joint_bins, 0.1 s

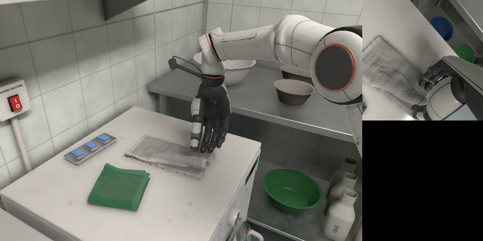R joints -11 36 70 -25 88 14, 661 168 64, -53 30 -79, 70 -38 -61, 52, tips 21 30 177, 30 103 178, 6 103 178, -18 104 173, -39 107 155. Torso joints 431. Camera -22 363 546, 85 -18 -49, -19 -98 2

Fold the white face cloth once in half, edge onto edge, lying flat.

128 128 128 128 129 128 98 128 128 128 128 128 128 128 128 128 128 128 128 128 128 128 128
